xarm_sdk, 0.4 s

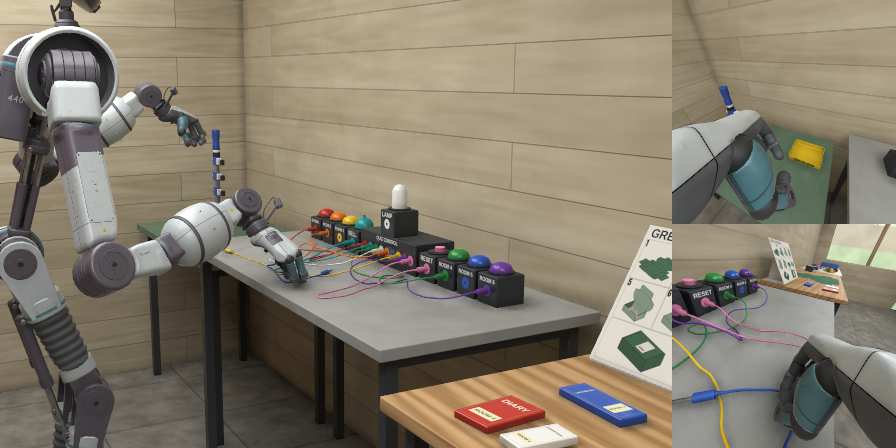R 563 -342 2, 37 7 -92, 8 -100 -4, 0, tips 26 45 133, 28 62 135, 9 56 78. L 594 554 302, 30 -36 -88, -76 -64 0, 10, tips 24 -37 133, 26 -80 135, 9 -54 93. Base. Camera -360 -2345 553, 45 87 -17, 89 -46 -1
right.set_servo_cartesian([562.8, -342.2, 2.2, -177.5, -22.3, 3.6])
right.set_gripper_position(0)
right.move_thumb(25.8, 45.1, 133.3)
right.move_index(28.2, 62.1, 135.4)
right.move_middle(8.7, 56.1, 78.2)
left.set_servo_cartesian([594.3, 554.3, 301.7, -180.0, -27.9, -49.9])
left.set_gripper_position(70)
left.move_thumb(24.2, -36.8, 133.4)
left.move_index(26.0, -79.8, 135.1)
left.move_middle(8.7, -54.2, 92.8)
base.move(0.0, 0.0, 0.0)

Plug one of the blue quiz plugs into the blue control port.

right.set_servo_cartesian([554.7, -344.3, -2.1, -177.2, -21.9, 4.3])
right.move_thumb(25.4, 54.2, 129.0)
right.move_index(30.2, 53.3, 129.3)
right.move_middle(8.7, 55.5, 78.5)
left.set_servo_cartesian([594.4, 554.0, 301.3, -180.0, -27.8, -49.8])
left.move_thumb(24.1, -36.1, 133.4)
left.move_index(25.9, -80.4, 135.4)
left.move_middle(8.0, -54.7, 92.5)
base.move(-0.1, 0.0, 0.0)
